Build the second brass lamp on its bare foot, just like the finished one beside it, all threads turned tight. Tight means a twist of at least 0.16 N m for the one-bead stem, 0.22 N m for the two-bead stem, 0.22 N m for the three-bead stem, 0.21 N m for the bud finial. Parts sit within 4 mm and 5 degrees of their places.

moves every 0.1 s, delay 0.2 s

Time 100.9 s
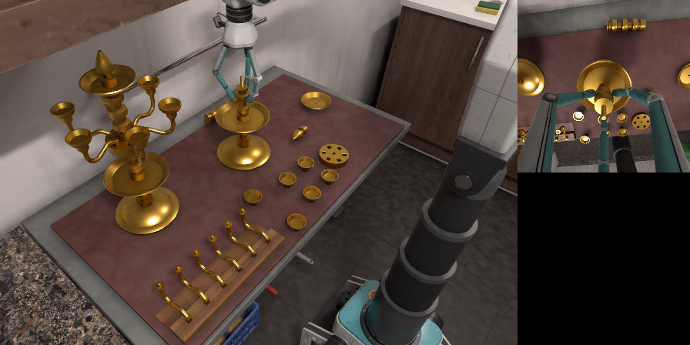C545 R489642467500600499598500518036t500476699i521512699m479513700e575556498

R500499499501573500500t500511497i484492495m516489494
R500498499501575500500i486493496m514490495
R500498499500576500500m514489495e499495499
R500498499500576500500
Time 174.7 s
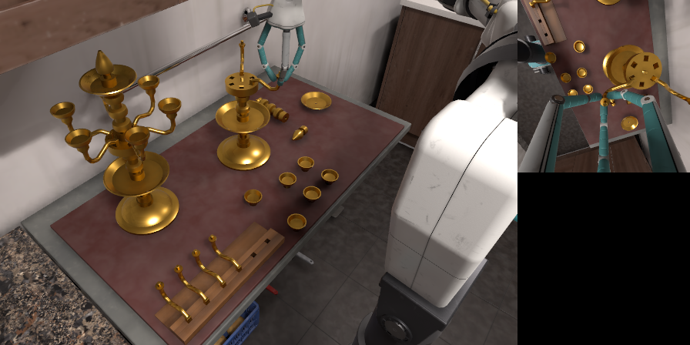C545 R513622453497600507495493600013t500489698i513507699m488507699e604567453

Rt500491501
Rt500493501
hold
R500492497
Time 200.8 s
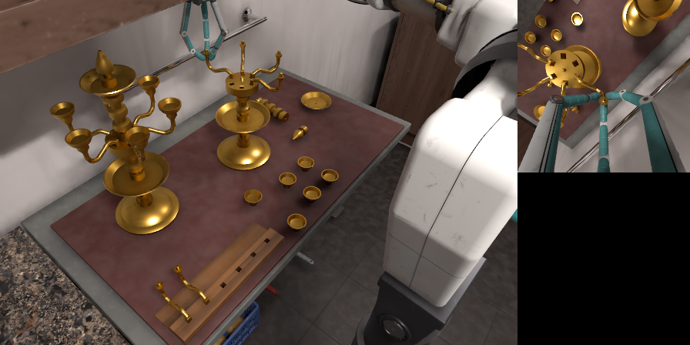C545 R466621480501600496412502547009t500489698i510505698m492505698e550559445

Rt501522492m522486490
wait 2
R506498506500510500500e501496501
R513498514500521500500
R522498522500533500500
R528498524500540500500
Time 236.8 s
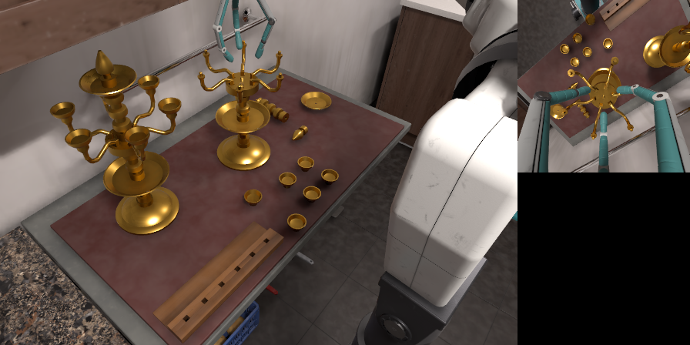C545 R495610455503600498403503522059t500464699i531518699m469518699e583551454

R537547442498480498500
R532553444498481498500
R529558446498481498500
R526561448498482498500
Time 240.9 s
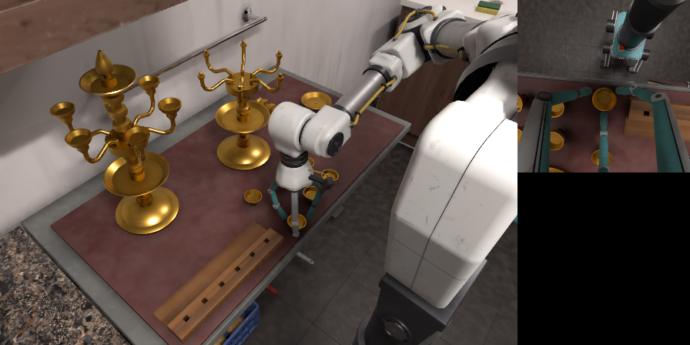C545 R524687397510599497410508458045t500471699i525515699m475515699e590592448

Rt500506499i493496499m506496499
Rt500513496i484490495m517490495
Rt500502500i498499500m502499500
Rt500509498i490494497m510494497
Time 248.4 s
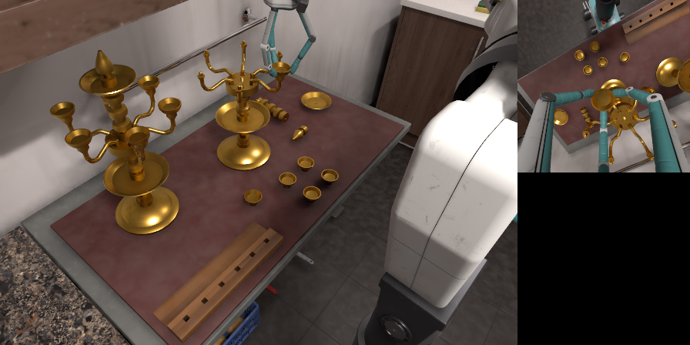C545 R512614452499600496401500513038t500474698i522512699m478512699e603555453

Rt500499500i502501500m499501500
Rt500498500i502501500m498501500
Rt500493500i507504500m494504500
Rt500492500i507504500m493504500
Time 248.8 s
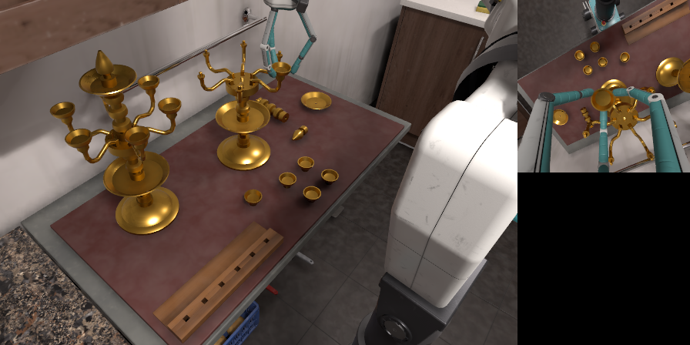C545 R513614452499600496401500513042t500471699i523513699m476513699e603555453

R500499498t500495501
Rt500498501m497502501
R500495498i501501501
R500484499e503490499
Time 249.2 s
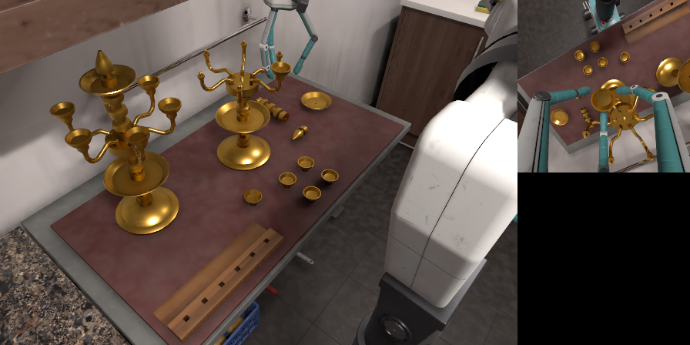C545 R513615452500600496401500513058t500464699i530517699m470517699e603555453

R506473500501499500500e505489499
R523470501503497500500e521488496
R540481500505495499500
R551509495506494499500
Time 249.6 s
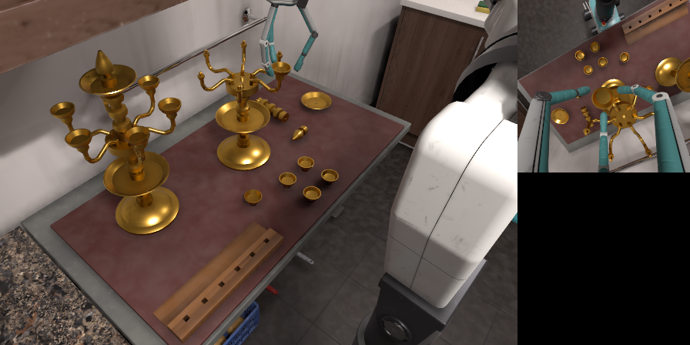C545 R513610453500600496401500513061t500463700i532518700m468518700e605552453

R550537489507493498500
R539559483506493498500
R526570480506493498500
R514575477505494498500
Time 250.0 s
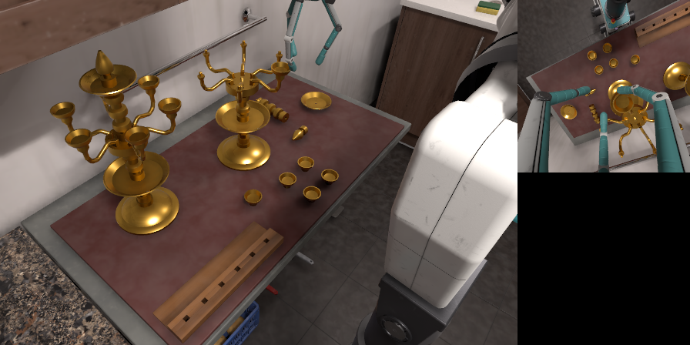C545 R527611452500600502400500507061t500463700i532518700m468518700e617553451

R506577476505495498500e504524498
R499578475505495498500
R492577475505495499500
R485576474504495499500
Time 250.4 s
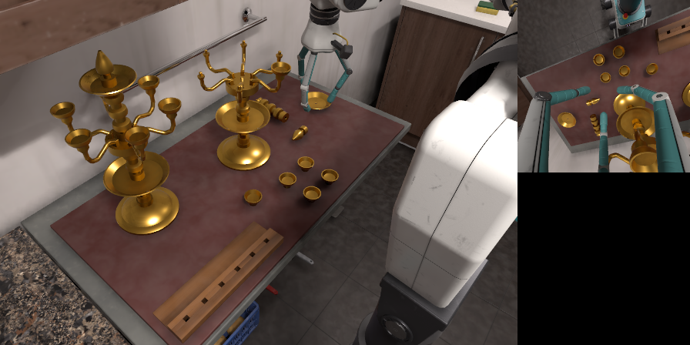C545 R534635447502600508400502500061t500463700i532518700m468518700e623562449

R479573474504495499500
R473570474503496499500
R471563476503497500500
R473551480503498500500e465528499
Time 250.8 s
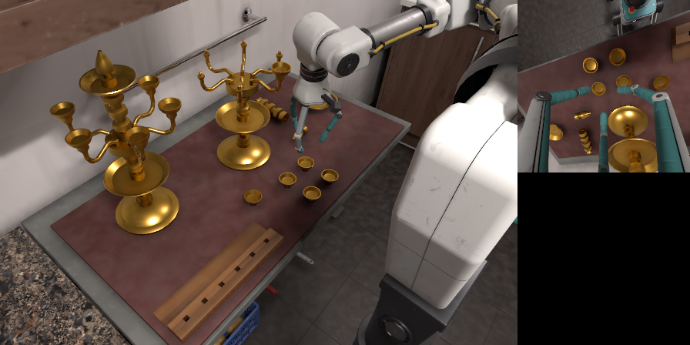C545 R529663438504599514400505494061t500463700i532518700m468518700e611576451

R479537484
R486520490
R494509495
hold
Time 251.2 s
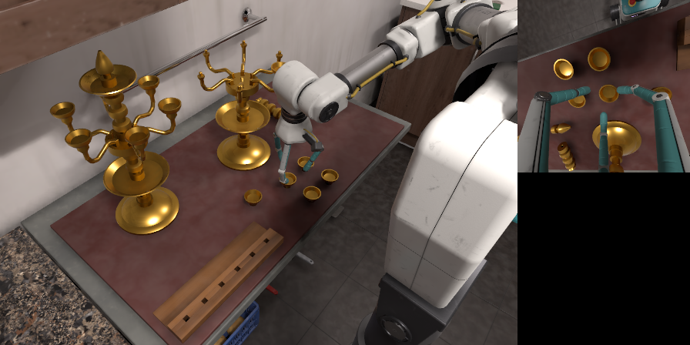C545 R521679433504599516401506492061t500463700i532518700m468518700e601583450

hold
R500499499
hold
hold
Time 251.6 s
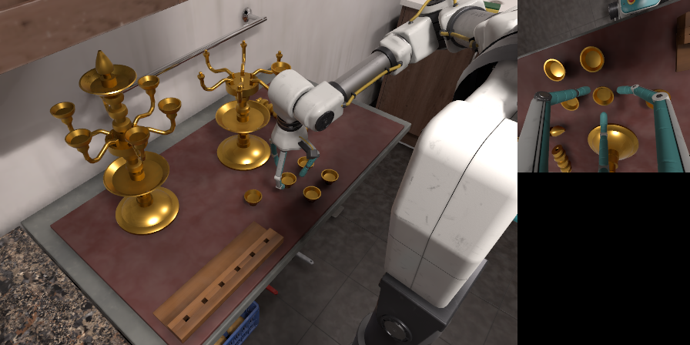C545 R520682432504599517400505492061t500463700i532518700m468518700e599585450

R500504500
R500509501
R501514502
R501514501
R501510500
hold
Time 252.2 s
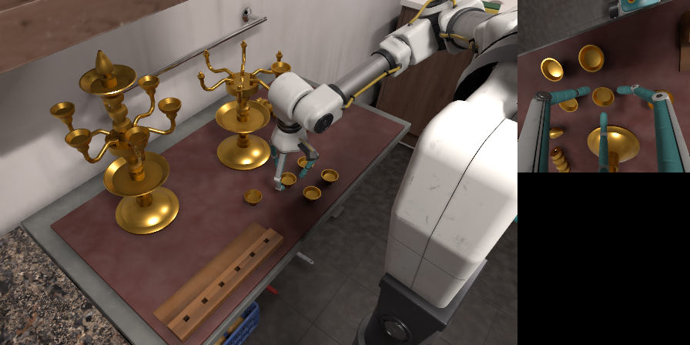C545 R520685433504599517400506492061t500463700i532518700m468518700e599586450

hold
hold
hold
R500499499t500506500i495497500m505497500
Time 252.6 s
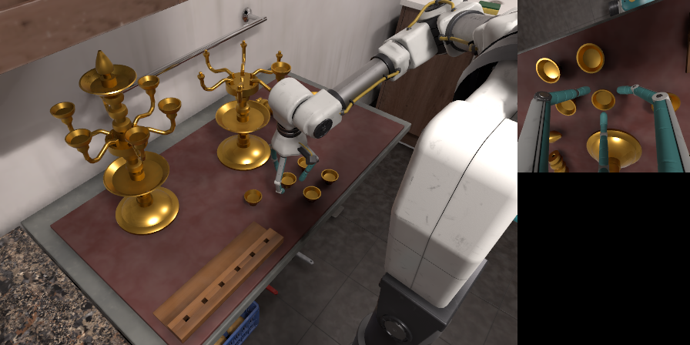C545 R520687433504599517400505492061t500463700i532518700m468518700e599587449

Rt500511500i491494500m510494500
Rt500505499i493496498m507496498
Rt500501500i498499500m501499500
Rt500501500i499500500m501500500
Rt500510498i490494498m511494498
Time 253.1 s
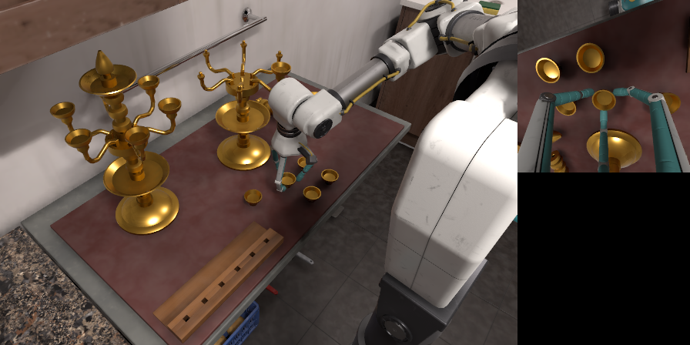C545 R520687433504599517400505492044t500470699i524514699m476514699e599587449

Rt500517496i480488494m521488494
Rt500520494i475485491m525485491
R501492499t500518495
R503479499t500517495i477488492m522487492
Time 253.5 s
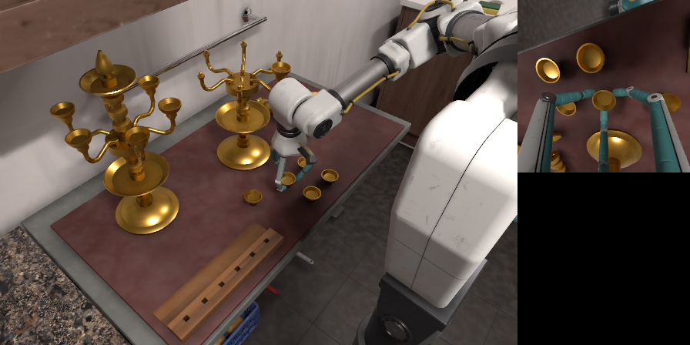C545 R520687433504599517400505492039t500474699i523513699m478513699e599587449

R508461503500501500500t500515496i479489493m521487493
R516444510500503500500t500514496i479490493m520487493
R524432517500505500500i480490493m519487493
R527426523500508500500e542459501
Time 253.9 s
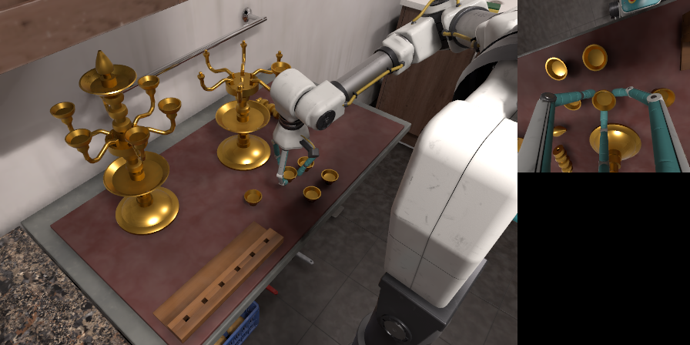C545 R522677435504599517400505493038t500475698i522512699m478514699e603583450

R527423528499510501500e542457498
R524423532499512501500i479490493m521487492
R520424536499513500500
R516425539499515500500
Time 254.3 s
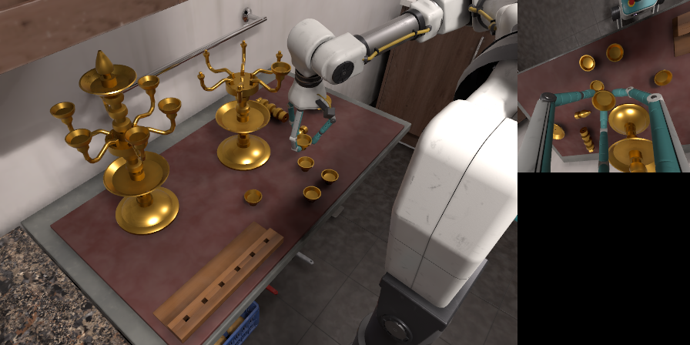C545 R530656442504599516400504501038t500475698i522512699m477513699e613573451

R509427544499516500500
R502430549499518501500
R491434552499519501500
R479439554499522501500e473479507
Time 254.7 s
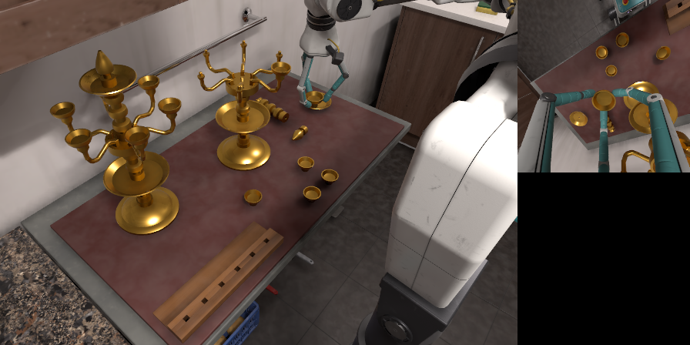C545 R535632456506599514402503518038t500475698i522513699m477513699e622562449

R465446551499522501500
R453454545499522501500
R451465534499519501500
R457477521499513501500
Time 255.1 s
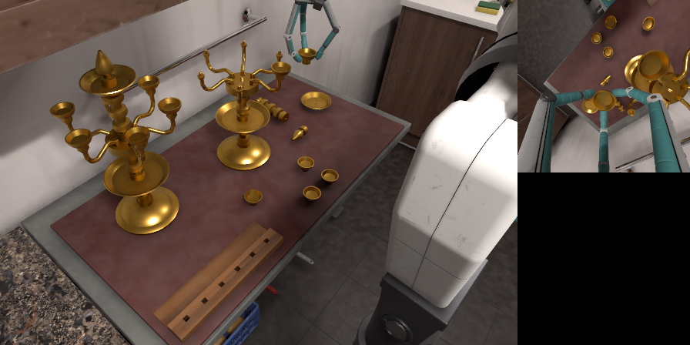C545 R526612475507599509410503543038t500475698i522513699m477513699e609554452

R471488511500508501500i478491493m522486492
R485494504
hold
hold
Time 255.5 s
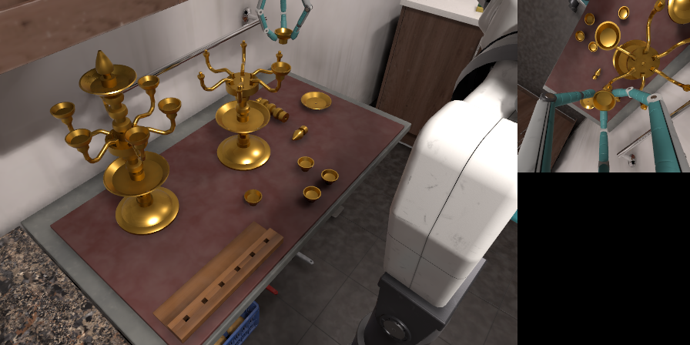C545 R515606481508599507416503554038t500475698i522513699m477513699e597552454

Rm521487493
hold
hold
hold
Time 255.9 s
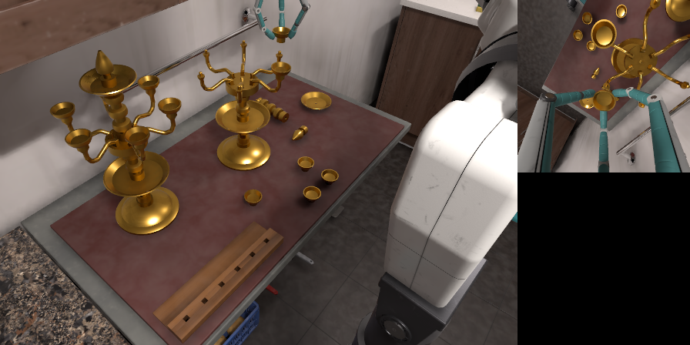C545 R514606482507599508416502555038t500475698i521513699m477513699e596552454

R500499497
R500502496
R499504495
R500505495500500501500
R500505495t500513497i480490493m522488492
R500505495
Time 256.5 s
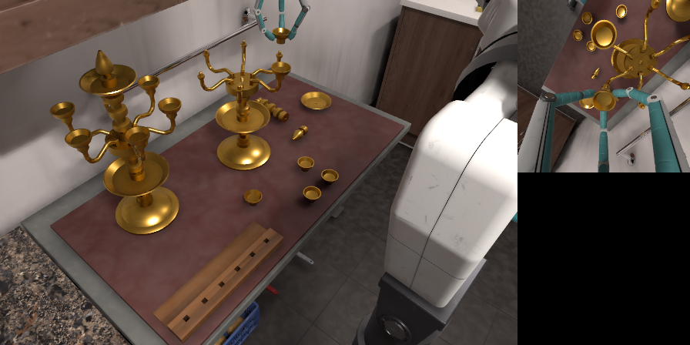C545 R514607481507599508416502554038t500475698i521513699m477513699e596552454

R499505494500500501500
R499505494
R499505495500500501500
R500505497
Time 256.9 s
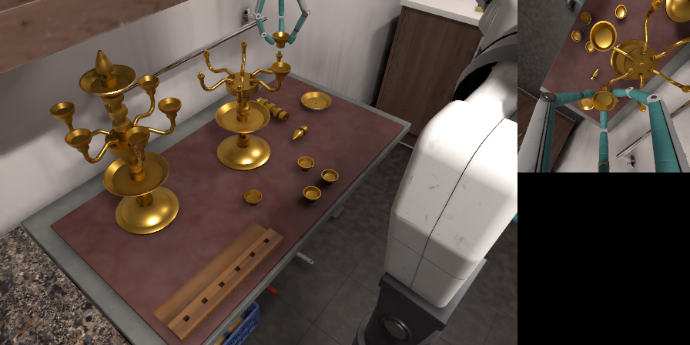C545 R514609480506600508416501554038t500475698i522513699m477513699e597553454

R500505498
R500505498i480492493m521488492
R499504498
R499504498
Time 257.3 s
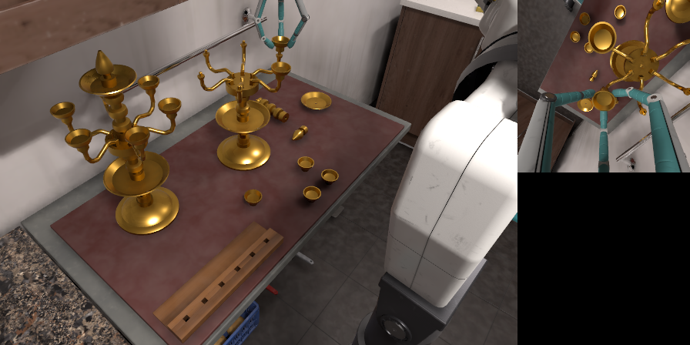C545 R514611479506600507416501555038t500475698i522513699m477513699e598554454

R500504498t500514497i479490493m523487492
R500505498i478490492m524487491
R500504497
Ri479491493m523488492
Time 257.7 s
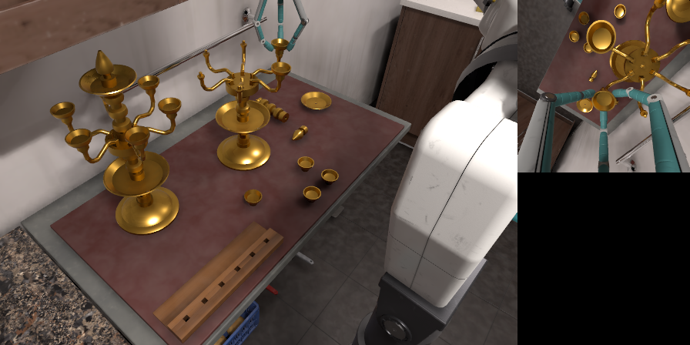C545 R513613479506600507416501555038t500475698i521513699m477513699e598555454

Rt500513497i480491494m522488493
R500499498
Rt500512497i482492494m521489493
Rm520490493
hold
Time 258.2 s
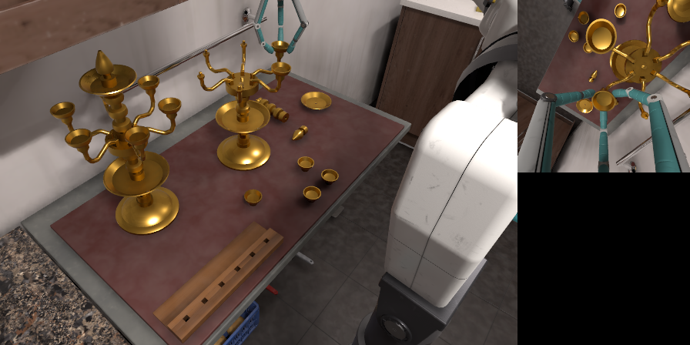C545 R513614479506600507416501555038t500475699i521513699m477513699e598555454

hold
Rt500508498i488495497m514493496
Rt500502499i497499499m503498499
Rt500499500i501500500m499500500
Rt500499500i501501500m499501500
Rt500498500i502501500m499501500
Rt500498500i502501500m499501500
Rt500493500i506503500m494503500
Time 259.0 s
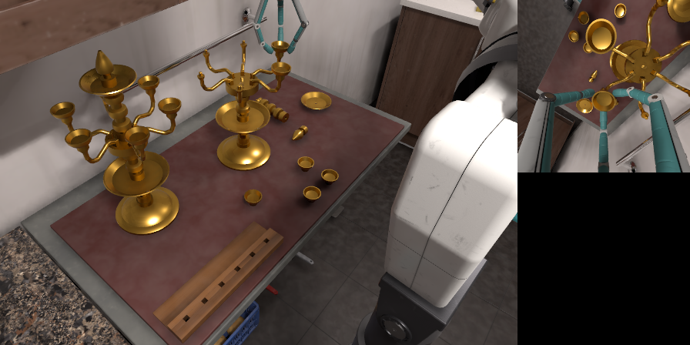C545 R513614479506600507416501554042t500473699i523514699m475514699e598556454

Rt500492500i507504500m494504500
Ri506503500m495503500
hold
R500495498t500499500
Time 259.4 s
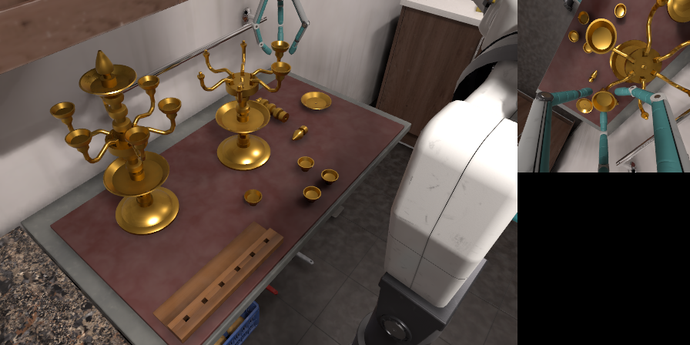C545 R513615479506600507416501554057t500465699i529518699m469518699e598556454

R500484497t500499501e500493500
R507474494500498500500e506487499
R525471488500494500500i501500500
R544481480499490501500
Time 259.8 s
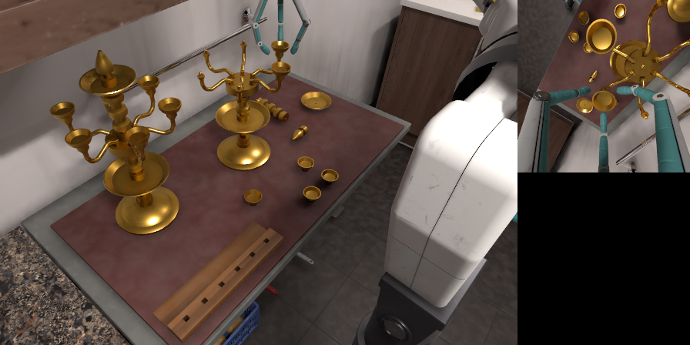C545 R513612479506600507416501554060t500463699i531518699m468518699e598554454

R553502470497487501500
R551523460497485501500
R541543454497486500500
R530553451497487500500
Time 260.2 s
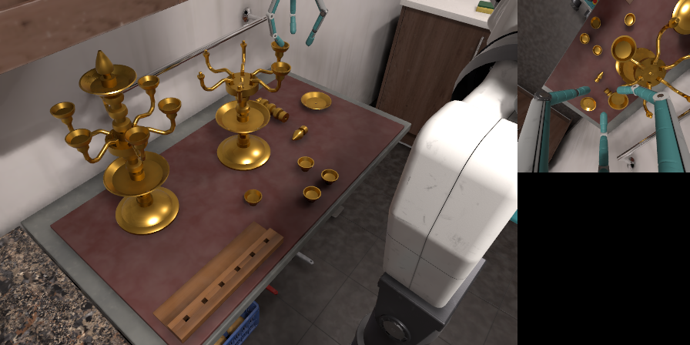C545 R526608473504600507411500545061t500463700i532518699m468518699e615554451

R521559450497488500500
R515562450497489501500
R511564451498490501500e518515492
R508565452498491501500
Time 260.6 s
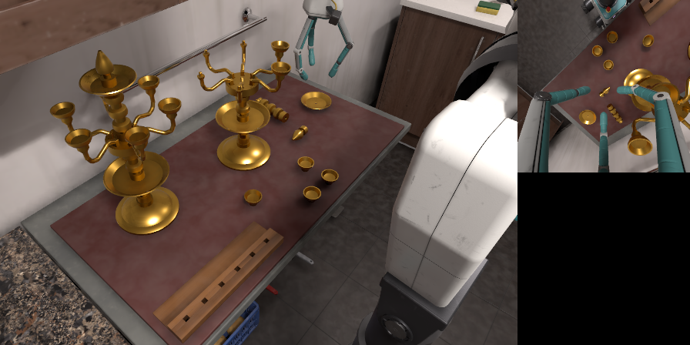C545 R536626457502600504405501531061t500463700i532518699m468518699e626560448

R505565453498491501500
R501566453498491501500
R499566454498492501500
R496566455498492501500
